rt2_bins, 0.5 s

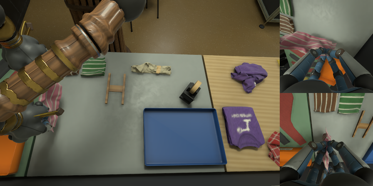R 576 -94 226, 5 2 -100, 67 74 5, 2, tips 0 -10 180, 13 2 182, 1 12 180, -10 -2 183. L 770 -71 203, -20 -11 -97, 49 85 -20, 1, tips 0 9 179, 11 0 181, -3 -12 182, -13 -4 181. Base. Camera 890 266 800, -37 7 -93, 1 100 7

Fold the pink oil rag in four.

0 128 119 99 127 127 121 255 128 128 128 128 128 128 128 128 128 128 128 128 136 108 111 140 103 95 255 128 128 128 128 128 128 128 128 128 128 128 128 128 128 128
